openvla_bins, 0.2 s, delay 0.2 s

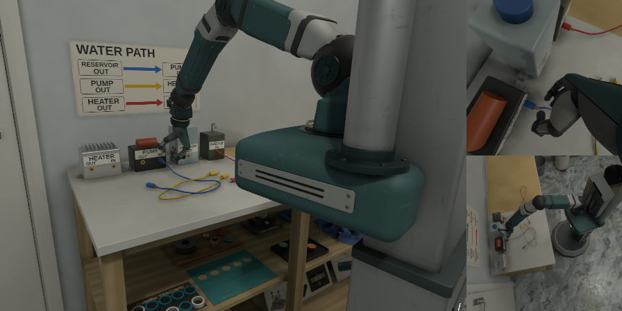R -243 3 1087, -71 68 16, 65 55 53, 15, tips 17 26 107, 17 68 107, 6 43 73. Base. Camera 338, 2 -97 -25

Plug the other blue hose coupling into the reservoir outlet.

128 128 128 128 128 128 40 128 128 128 128 128 128 128 128 128 128 128 128
